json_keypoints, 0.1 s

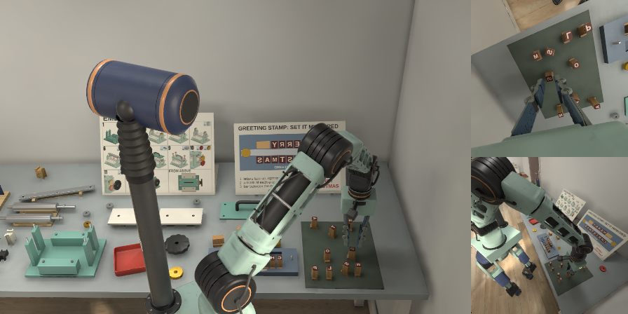R 534 151 884, 0 0 -100, -80 60 0, 26. Base. Camera -286 -713 2015, 37 73 -58, 88 -47 -4
{"arm": {"points": [534.3, 151.3, 1004.2, 552.3, 137.4, 884.2, 515.6, 165.1, 884.3]}, "base": [0.0, 0.0, 0.000]}

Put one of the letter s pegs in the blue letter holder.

{"arm": {"points": [532.7, 150.8, 1003.2, 551.1, 136.9, 883.3, 514.2, 164.5, 883.2]}, "base": [-0.2, 0.1, 0.000]}
